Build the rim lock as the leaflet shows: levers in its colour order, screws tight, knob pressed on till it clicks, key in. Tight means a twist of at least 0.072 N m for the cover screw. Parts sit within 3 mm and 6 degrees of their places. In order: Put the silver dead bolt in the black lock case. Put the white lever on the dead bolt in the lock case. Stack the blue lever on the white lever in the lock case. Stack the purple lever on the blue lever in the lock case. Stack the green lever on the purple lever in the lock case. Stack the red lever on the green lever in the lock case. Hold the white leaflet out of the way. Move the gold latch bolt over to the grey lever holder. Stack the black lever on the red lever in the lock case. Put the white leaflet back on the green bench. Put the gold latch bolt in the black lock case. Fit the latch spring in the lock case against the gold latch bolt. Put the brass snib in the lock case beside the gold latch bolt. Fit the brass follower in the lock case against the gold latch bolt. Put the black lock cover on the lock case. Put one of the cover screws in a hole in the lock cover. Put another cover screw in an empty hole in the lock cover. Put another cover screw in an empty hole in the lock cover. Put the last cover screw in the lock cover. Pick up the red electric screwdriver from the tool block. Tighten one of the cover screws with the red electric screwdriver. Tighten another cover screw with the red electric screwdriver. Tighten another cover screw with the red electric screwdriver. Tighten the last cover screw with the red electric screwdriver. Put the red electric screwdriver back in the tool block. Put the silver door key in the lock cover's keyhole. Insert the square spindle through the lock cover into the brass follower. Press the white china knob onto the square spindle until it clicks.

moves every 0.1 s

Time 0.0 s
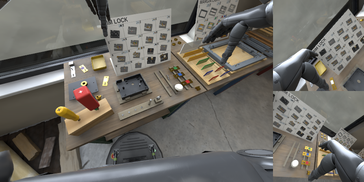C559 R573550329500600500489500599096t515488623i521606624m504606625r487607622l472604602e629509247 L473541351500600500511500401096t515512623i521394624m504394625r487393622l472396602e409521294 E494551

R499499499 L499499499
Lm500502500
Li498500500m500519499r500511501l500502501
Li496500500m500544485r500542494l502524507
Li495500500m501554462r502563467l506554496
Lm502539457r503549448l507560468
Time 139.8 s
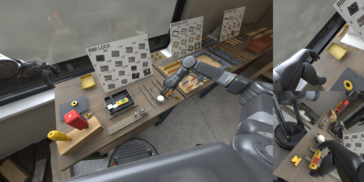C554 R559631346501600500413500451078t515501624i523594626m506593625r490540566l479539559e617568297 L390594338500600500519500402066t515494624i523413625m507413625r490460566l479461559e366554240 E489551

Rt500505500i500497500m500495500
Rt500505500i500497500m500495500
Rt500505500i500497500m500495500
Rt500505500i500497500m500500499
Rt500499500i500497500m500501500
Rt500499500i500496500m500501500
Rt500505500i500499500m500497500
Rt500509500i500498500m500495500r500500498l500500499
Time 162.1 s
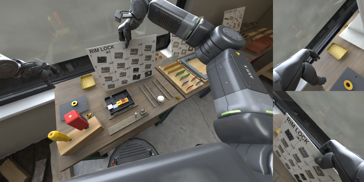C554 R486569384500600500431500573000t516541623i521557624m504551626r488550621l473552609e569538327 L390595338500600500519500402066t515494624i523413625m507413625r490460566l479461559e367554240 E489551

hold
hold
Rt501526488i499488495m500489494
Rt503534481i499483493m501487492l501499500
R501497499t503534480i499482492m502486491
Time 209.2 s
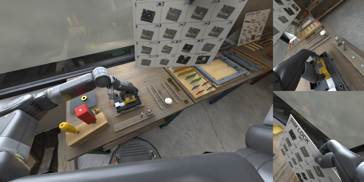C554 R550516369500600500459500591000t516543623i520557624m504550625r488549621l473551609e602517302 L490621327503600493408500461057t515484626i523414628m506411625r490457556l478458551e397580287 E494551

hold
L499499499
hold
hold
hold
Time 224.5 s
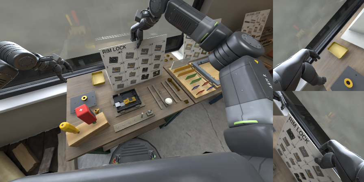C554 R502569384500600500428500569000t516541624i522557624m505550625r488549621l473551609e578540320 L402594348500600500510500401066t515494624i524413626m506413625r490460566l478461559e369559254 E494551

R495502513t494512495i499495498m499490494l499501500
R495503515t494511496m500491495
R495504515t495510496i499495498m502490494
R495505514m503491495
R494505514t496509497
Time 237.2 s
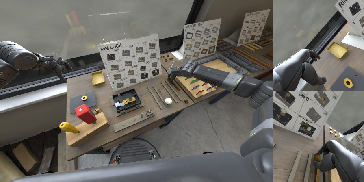C554 R567633377500600500486500599010t515530624i515565625m507544566r490540559l479540554e619564293 L402594348500600500510500401066t515494624i524413626m506413625r490460566l478461559e368559254 E494551

Rt502514496m500500497l500501498
Rt502515496i503486496m500501498
Rr499501499l500501499
Rt502516495i502485495m500501499l500501499
Rr500502499
Rt502517495i502484495
hold
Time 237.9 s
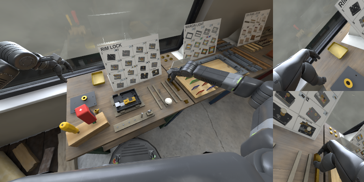C554 R567633377500600500486500599010t515530624i515564625m507545563r490543556l478542551e619564293 L402594348500600500510500401066t515494624i524413626m506413625r490460566l478461559e368559254 E494551

Ri503483494
Rt502518494
hold
Rt502520493i503481493
Rt502521493
Ri503480493
Rt502522493
R500497499t503522492i504479492
R500494499t503523492
R500490499i504478492
R501485499t503523491
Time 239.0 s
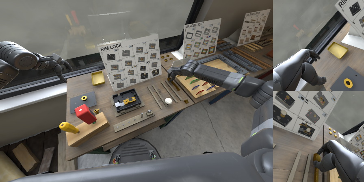C554 R567630377500600500486500599009t515530624i517564625m507545563r490543556l478542551e619563292 L402594348500600500510500401066t515494624i524413626m506413625r490460566l478461559e368559254 E494551

R501482499t503524491i503477491
R500480499t503525490i502476490
R500482499e501491501
R499487500
R500492500
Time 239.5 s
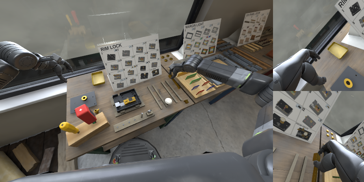C554 R567623377500600501486499599008t515531624i515564625m507545563r490543556l478542551e620559292 L402594348500600500510500401066t515494624i524413626m506413625r490460566l478461559e368559254 E494551

hold
hold
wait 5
R495498496499498499500
R488497493499495499500
R477496489499490500500
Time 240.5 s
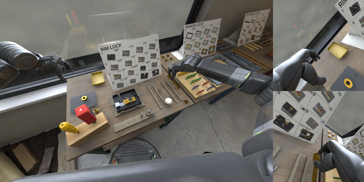C554 R564622375501600500482500598008t515531624i515564625m507545563r490543556l478542551e620559292 L402594348500600500510500401066t515494624i524413626m506413625r490460566l478461559e368559254 E494551

R467495486498487500500
R457494481498483499500
R452494478498480499500e489497513
R449494476497479499500
R449493476497479499500
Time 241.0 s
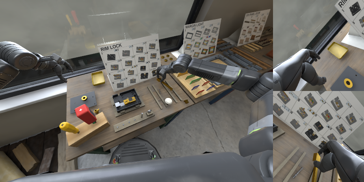C554 R541620365503600496451505587008t515531624i515564625m507545563r490543556l478542551e615559298 L402594348500600500510500401066t515494624i524413626m506413625r490460566l478461559e368559254 E494551

R450493477497479498500
R449494477498479498500
R448494476498479498500e475497521
R450494476498479498500e472496522
R450493476498479498500e469497522
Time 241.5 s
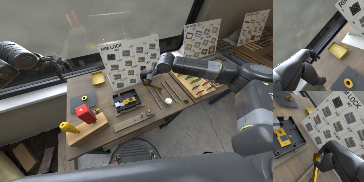C554 R515617353509599495422510562008t515531624i515564625m507545563r490543556l478542551e603558308 L402594348500600500510500401066t515494624i524413626m506413625r490460566l478461559e369559254 E494551

R449494476498479498500e466499521
R449493476499479498500e463498520
R450493476499479498500e460498519
R450494476499479498500e457499517
R449494476499479498500e452498516
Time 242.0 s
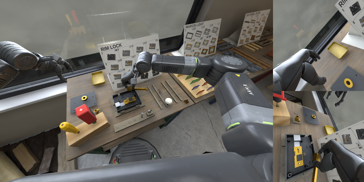C554 R489615341515599497405515529008t516531624i515564625m507545563r490543556l478542551e583558318 L402594348500600500510500401066t515494624i524413626m506413625r490460566l478461559e369559254 E494551

R450494476499479498500
R452494476500480497500
R459496479500483498500
R465499482500486499500
R478504488500490499500
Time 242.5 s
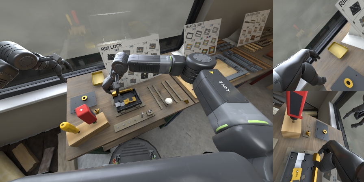C554 R467614330519598501402519498008t515531624i515564625m507545563r490543556l478542551e561558322 L402594348500600500510500401066t515494624i524413626m506413625r490460566l478461559e369559254 E494551

R487506493501494499500
R496508497
R499508498
R501506499t501524491
R501503499
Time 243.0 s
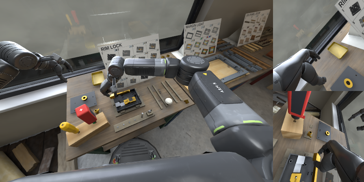C554 R465619329520598503402520495008t515531624i515564625m507545563r490543556l478542551e556560322 L402594348500600500510500401066t515494624i524413626m506413625r490460566l478461559e369559254 E494551

hold
hold
hold
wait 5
R501499500
hold
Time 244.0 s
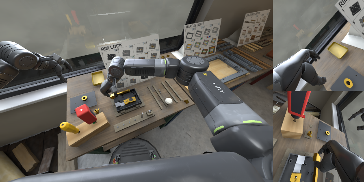C554 R465619330519598503402520495008t514531624i515564625m507545563r490543556l478542551e556561322 L402594348500600500510500401066t515494624i524413626m506413625r490460566l478461559e369559254 E494551

hold
Rt503525491
hold
hold
R502499498500499502500
R503500497499499507500
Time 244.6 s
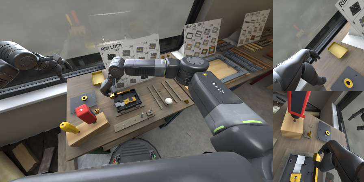C554 R465619329519598503402519494008t514531624i515563625m507545563r490543556l478542551e557561322 L402594348500600500510500401066t515494624i524413626m506413625r490460566l478461559e369559254 E494551

R504502497499500508500
R503503498
R501503500
R500502501
R500501500501500500500t504525490i504477491
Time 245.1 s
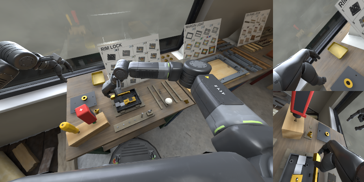C554 R465621329512599502401512494008t514531624i515563625m507545563r490543556l478542551e560564321 L402594348500600500510500401066t515494624i524413626m506413625r490460566l478461559e369559254 E494551

R501500499503500501500e500497501
R502501499505500502500e503497500
R502501498507500503500
R502503497509500503500
R502504496510500504500
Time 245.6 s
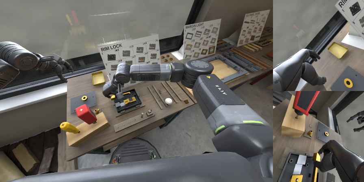C554 R465623329508599511400509495008t516531624i515564625m507545563r490543556l478542551e563564321 L402594348500600500510500401066t515494624i524413626m506413625r490460566l478461559e369559255 E494551

R502503496510500504500
R503504495509499504500
R502504495508499503500
R502503496505499502500
R501502497
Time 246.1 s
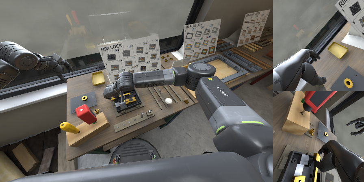C554 R466625328501597526400503495008t515531624i515564625m507545563r490543556l478542551e566567320 L402594348500600500510500401066t515494624i524413626m506413625r490460566l478461559e369559254 E494551

R501501498500501500500
R501500498499503500500
R501499498499503500500
R501499498500502500500
R501500498500499499500
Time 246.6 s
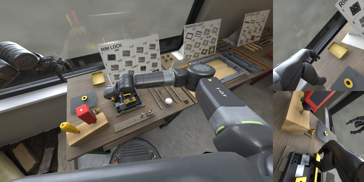C554 R466626328502597525400502498008t515531624i515564625m507545563r490543556l478542551e566568320 L402594348500600500510500401066t515494624i524413626m506413625r490460566l478461559e369559254 E494551

R501500498500496499500
R501500498500495500500
R502500498500496500500
hold
R501501499499501500500
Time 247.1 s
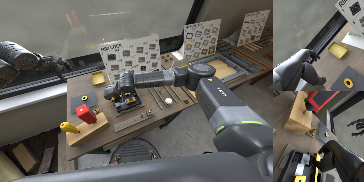C554 R466626328500597526400503492008t515532624i515564625m507545563r490543556l478542551e567567320 L402594348500600500510500401066t515494624i524413626m506413625r490460566l478461559e369559254 E494551

R501502498500503500500
R501502498
R502502499499501500500e500499501
R502502499499500501500e501500500
R502501499499500502500e502503499
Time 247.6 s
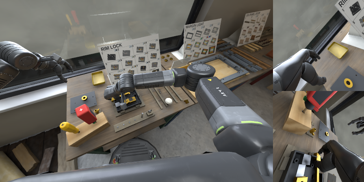C554 R466628328501597525400502495007t514533623i515565625m507545563r490543556l478542551e567568320 L402594348500600500510500401066t515494624i524413626m506413625r490460566l478461559e369559254 E494551

Re502502499
hold
R501500499
Rt504522492i504474490
hold
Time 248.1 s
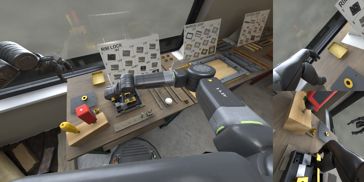C554 R466628328500597524400501495007t514533623i515565625m507545563r490543556l478542551e567568320 L402594348500600500510500401066t515494624i524413626m506413625r490460566l478461559e369559255 E494551

hold
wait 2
R501499499500501501500
hold
R501499499500502502500
hold
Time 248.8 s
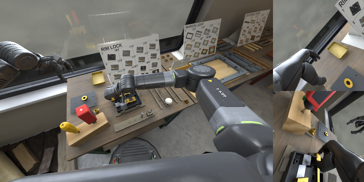C554 R466628328499597524400499497007t514533623i515565625m507545563r490543556l478542551e567569320 L402594348500600500510500401066t515494624i524413626m506413625r490460566l478461559e369559255 E494551

R502499499499502502500
R502499499499502502500
hold
R502500499500499502500
R502500499499498502500
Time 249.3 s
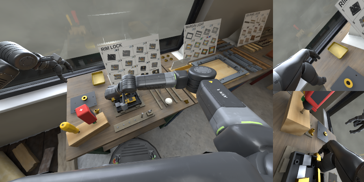C554 R466628328496597523400497498007t513533623i515565625m507545563r490543556l478542551e569570319 L402594348500600500510500401066t515494624i524413626m506413625r490460566l478461559e369559254 E494551

R502500499499498502500t506522492
R501501500
R501501499500499502500
R501501499500499501500
R501500499500499499500
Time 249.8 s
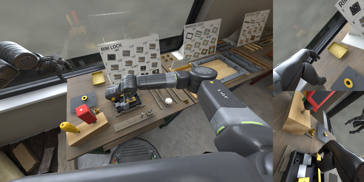C554 R466628328494597523400495496007t514533623i515565625m507545563r490543556l478542551e570570319 L402594348500600500510500401066t515494624i524413626m506413625r490460566l478461559e369559255 E494551

hold
hold
hold
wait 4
R501499498501501498500
R501498498502501495500
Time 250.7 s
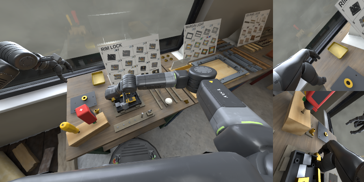C554 R466628328497597523400498496007t514533623i515565625m507545563r490543556l478542551e569570319 L402594348500600500510500401066t515494624i524413626m506413625r490460566l478461559e369559255 E494551

R500498498503501494500
R500497498503502494500
R500497498502502496500
R500498499501502499500
R501498499500501502500
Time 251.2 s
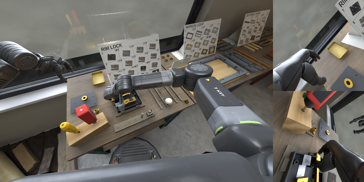C554 R466628328506596526400506499007t515532623i515565625m507545563r490543556l478542551e565568320 L402594348500600500510500401066t515494624i524413626m506413625r490460566l478461559e369559254 E494551

R501498499499501503500
R501498499499500504500
R502499499499500504500
R502499499499499504500
R502500499499498503500
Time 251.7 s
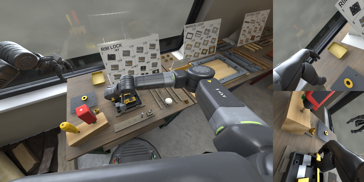C554 R466628328500597525400500499007t515533623i515565625m507545563r490543556l478542551e567570320 L402594348500600500510500401066t515494624i524413626m506413625r490460566l478461559e369559254 E494551

R502500499499498502500
R501500499499498502500
R501500499499498502500
R502500499499498502500
hold
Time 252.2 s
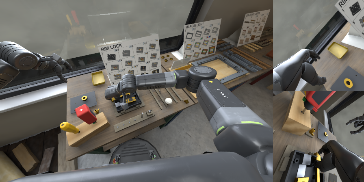C554 R466628328496597523400497495007t515533623i515565625m507545563r490543556l478542551e569570319 L402594348500600500510500401066t515494624i524413626m506413625r490460566l478461559e369559254 E494551

R501501499500501501500
hold
hold
hold
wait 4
R501500498500499499500
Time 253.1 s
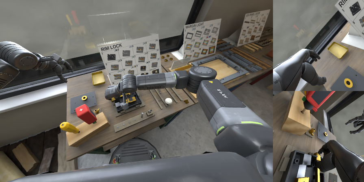C554 R466628328496597523400497496007t515533623i515565625m507545563r490543556l478542551e569570319 L402594348500600500510500401066t515494624i524413626m506413625r490460566l478461559e369559255 E494551

R501499498501498498500
R501499498501497498500
R501499499501497498500
R501499499500497499500
R501499498500497500500
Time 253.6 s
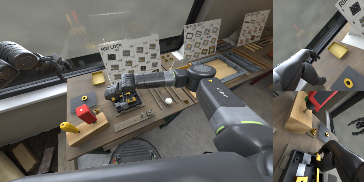C554 R466628328498597524400500492007t516533623i515565625m507545563r490543556l478542551e568568320 L402594348500600500510500401066t515494624i524413626m506413625r490460566l478461559e369559254 E494551

R502499498500497501500
hold
R502499499500498501500
R502500499499498502500
R502500499499500502500
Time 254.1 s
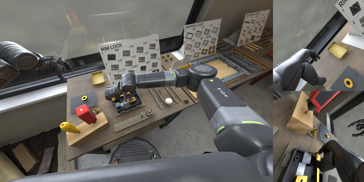C554 R466628328496597523401498488007t516533623i515565625m507545563r490543556l478542551e569568320 L402594348500600500510500401066t515494624i524413626m506413625r490460566l478461559e369559254 E494551

R502500499499502502500
R501500499499503502500
R501500499499504502500
hold
hold
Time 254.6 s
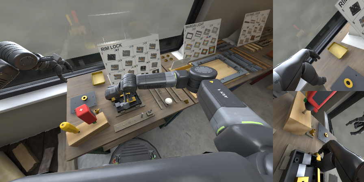C554 R466628328495597522400496493007t515533623i515565625m507545563r490543556l478542551e569570319 L402594348500600500510500401066t515494624i524413626m506413625r490460566l478461559e369559255 E494551

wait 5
R501500499500502501500t505519493i504477491
R501500499500503501500t504518494i503478492e500500500
R501500499500504500500t504517494i503479492
R501500498500504500500t504516495
R501500498500504501500i504480493
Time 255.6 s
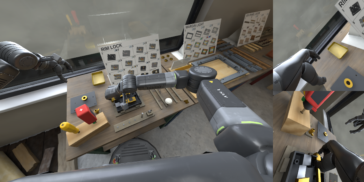C554 R466628328496597522400496498007t514532623i515565625m507545563r490543556l478542551e569570319 L402594348500600500510500401066t515494624i524413626m506413625r490460566l478461559e369559255 E494551

R502500499500503501500t505516495
R502500499500503501500
R501500498500504501500
R501500498500504501500
R501499498500503501500t506515496
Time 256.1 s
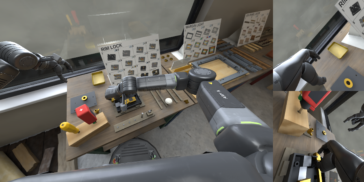C554 R466628328496597523400495504007t514533623i517565625m507545563r490543556l478542551e570572319 L402594348500600500510500401066t515494624i524413626m506413625r490460566l478461559e369559255 E494551

R502499499499501502500
R502500499499499503500
R502500499499498504500
R502500499499497504500
R502500499499496503500
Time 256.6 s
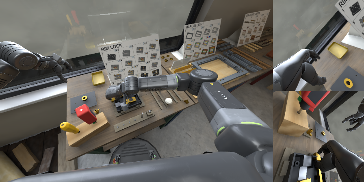C554 R466628328491597521400490503008t514532624i517565625m507545563r490543556l478542551e572573318 L402594348500600500510500401066t515494624i524413626m506413625r490460566l478461559e369559254 E494551

R502500499499496503500t507515495i501480493
R502500498499496502500
R502500498500497500500
Ri503481493
hold
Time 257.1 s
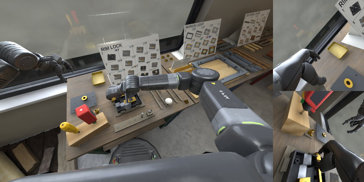C554 R466628328489597520401489497007t515533623i515565625m507545563r490543556l478542551e572572318 L402594348500600500510500401066t515494624i524413626m506413625r490460566l478461559e369559254 E494551

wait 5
R501498499500500500500
hold
hold
hold
R501500499t505513496i503482494
Rt502506499i501492498
Rt500499500i500501500
Ri500501500
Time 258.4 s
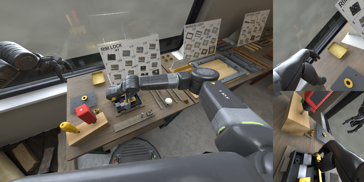C554 R466628328489597520401490497010t515531624i515567625m507545563r490543556l478542551e572571318 L402594348500600500510500401066t515494624i524413626m506413625r490460566l478461559e369559255 E494551

R501499499t500498500i500501500
Rt501498500i500501500
hold
hold
hold
Rt501498500
hold
hold
Ri500499500
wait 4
Rt502500500
hold
hold
R501499500
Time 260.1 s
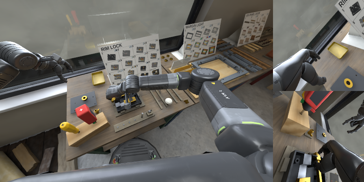C554 R466628328489597520401490497012t515529623i515568626m507545563r490543556l478542551e572572318 L402594348500600500510500401066t515494624i524413626m506413625r490460566l478461559e369559254 E494551

hold
R500499500
R500499500
Rt500500501
R501500500
R500500501
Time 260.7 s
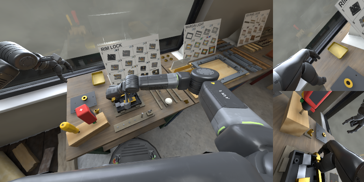C554 R465628329489597520401489497013t516529624i515568626m507545563r490543556l478542551e572572318 L402594348500600500510500401066t515494624i524413626m506413625r490460566l478461559e369559255 E494551

hold
hold
R501500501
Rt499501499
Rt498501499
R501500499500500501500
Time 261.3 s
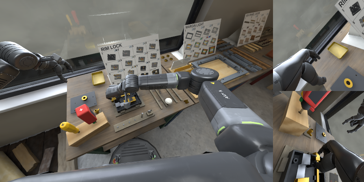C554 R465628329489597520401490497012t517529624i515568626m507545563r490543556l478542551e572571319 L402594348500600500510500401066t515494624i524413626m506413625r490460566l478461559e369559255 E494551

R501500498
R502500498t497501500
R502499497
hold
R501499499
